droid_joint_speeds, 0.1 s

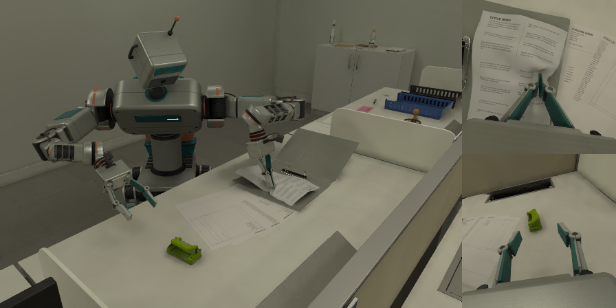R joints 121 21 -72 75 -121 45 -3, 918 22 112, 62 65 -44, 73 -69 0, 85. L joints 141 69 -90 113 -144 122 47, 656 469 43, 23 25 -94, 73 -69 0, 2. Torso joints 55. Camera 1904 246 728, -91 5 -41, 6 100 0

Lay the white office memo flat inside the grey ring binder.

[0.00, 0.00, 0.00, 0.00, 0.00, 0.00, 0.00, 0.41, -0.01, 0.01, 0.00, -0.01, 0.00, -0.01, -0.01, 0.85, 0.000]
